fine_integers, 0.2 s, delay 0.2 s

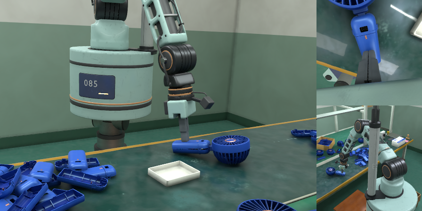R 478 397 771, 3 17 -98, 99 -17 0, 0. Camera 1339 515 1077, -95 -22 -22, -24 97 5
47772,39733,77130,-23136,-19489,-2081,0

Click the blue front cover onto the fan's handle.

47879,39940,77389,-23236,-19534,-1794,34
